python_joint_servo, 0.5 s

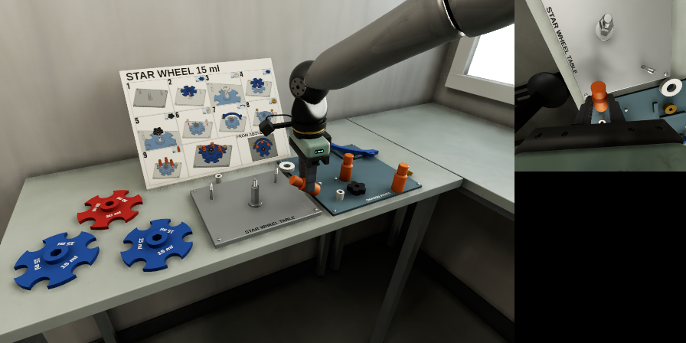R joints 12 43 7 80 -9 60 -58, 638 -89 58, -4 -5 -100, 83 -56 0, 27. Torso joints 507. Base. Camera 336 399 422, 58 -63 -51, -73 -68 0
arm.servo_j([0.201, 0.751, 0.120, 1.389, -0.163, 1.040, -1.008])
arm.gripper.move(0.027)
torso.move(0.507)
base.move(0.000, 0.000, 0.000)

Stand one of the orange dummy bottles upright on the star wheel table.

arm.servo_j([0.576, 0.647, 0.404, 1.702, 0.254, 0.617, -1.243])
arm.gripper.move(0.017)
